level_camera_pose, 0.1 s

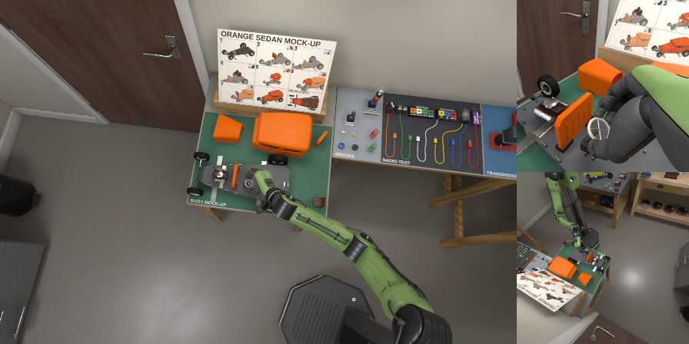R -34 1239 291, -50 86 9, -11 -16 98, 27, tips 15 26 124, 23 68 126, 6 68 125, -10 42 56. Base. Camera 2220, 0 97 26, 100 0 0
R492810323450586509489484598027t500500500i500500500m500500500r500500500 B500500500

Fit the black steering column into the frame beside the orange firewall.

R492810323446584509489482598013t501509498i499495499m500496499
